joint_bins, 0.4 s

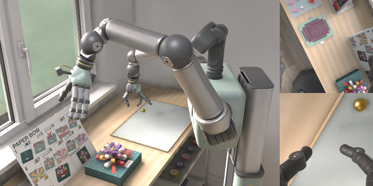R joints 110 87 -126 79 -73 5 -104, 387 -660 93, 2 2 -100, -99 -11 -2, 42, tips 0 -31 145, 23 102 130, 0 28 146, -23 103 128. L joints 155 14 -132 87 -79 37 -94, 588 196 551, 37 23 -90, 52 -85 0, 126, tips 0 76 145, 23 -74 147, 0 -74 147, -23 -74 147. Torso joints 728. Base. Camera 340 1322 1167, 0 -89 -45, -100 0 -1

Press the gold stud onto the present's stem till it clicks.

122 149 133 107 129 129 85 86 128 128 128 128 128 128 128 128 128 128 128 128 128 128 128 128 128 128 128 255 128 128 128 128 128 128 128 128 128 128 128 128 128 128 128 128
